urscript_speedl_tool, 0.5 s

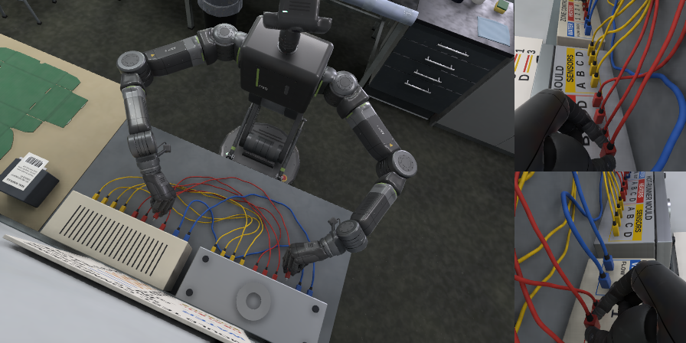R -216 885 247, -30 74 -61, 86 -7 -51, 1, tips 15 35 124, 16 58 125, 7 45 62, -10 43 56, -22 42 51. L 206 888 72, -28 73 -62, 95 16 -25, 1, tips 15 -36 124, 16 -59 125, 7 -45 62, -10 -43 56, -22 -41 51. Base. Camera 951, 11 90 41, 99 -12 0

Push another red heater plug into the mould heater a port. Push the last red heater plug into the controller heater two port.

speedl(in_tool([-0.014, 0.001, 0.026, -0.12, -0.03, -0.10]), a=5) # right
rq_move(255) # right
set_thumb([0.000, 0.000, 0.000]) # right
set_index([0.000, 0.000, 0.000]) # right
set_middle([0.000, 0.000, 0.000]) # right
set_ring([0.000, 0.000, 0.000]) # right
set_little([0.000, 0.000, 0.000]) # right
speedl(in_tool([-0.014, -0.002, 0.023, 0.11, -0.03, 0.09]), a=5) # left
rq_move(255) # left
set_thumb([0.000, 0.000, 0.000]) # left
set_index([0.000, 0.000, 0.000]) # left
set_middle([0.000, 0.000, 0.000]) # left
set_ring([0.000, 0.000, 0.000]) # left
set_little([0.000, 0.000, 0.000]) # left
set_base([0.000, 0.000, 0.000])
